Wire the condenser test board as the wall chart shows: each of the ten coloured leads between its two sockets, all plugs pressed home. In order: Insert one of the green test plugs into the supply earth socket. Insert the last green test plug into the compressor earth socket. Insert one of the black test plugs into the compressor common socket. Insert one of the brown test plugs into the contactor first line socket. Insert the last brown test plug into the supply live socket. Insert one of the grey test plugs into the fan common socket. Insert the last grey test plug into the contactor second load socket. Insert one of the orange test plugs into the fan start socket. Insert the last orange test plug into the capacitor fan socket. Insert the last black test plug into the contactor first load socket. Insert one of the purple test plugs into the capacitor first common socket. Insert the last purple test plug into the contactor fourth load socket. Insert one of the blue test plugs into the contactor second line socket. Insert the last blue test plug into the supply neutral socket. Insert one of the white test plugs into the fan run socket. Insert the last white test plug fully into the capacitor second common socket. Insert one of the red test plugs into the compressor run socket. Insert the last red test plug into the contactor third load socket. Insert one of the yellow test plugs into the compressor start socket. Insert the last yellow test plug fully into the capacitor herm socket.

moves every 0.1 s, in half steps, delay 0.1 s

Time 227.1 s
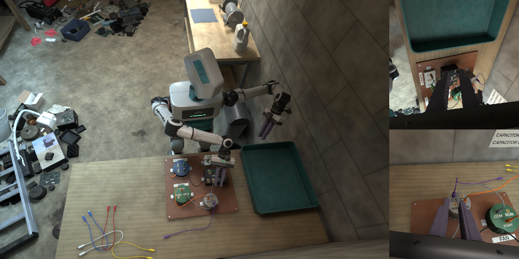C559 R554797335490570429401501514020e488734391 L621775404471582450532459415020e652762498

hold
hold
hold
B500500506
B500500518
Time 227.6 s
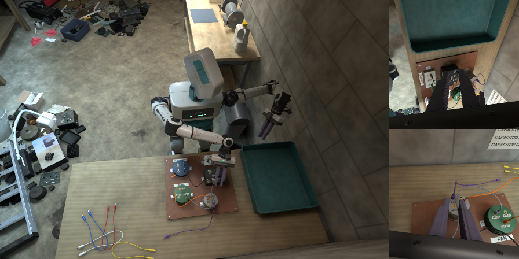C559 R554795335490570429401500515020e488733392 L621775403472582450532459415020e652762498

B500500532
R504500502 L503500503 B500500545
B500500556
R501500503501498498500 B500500564
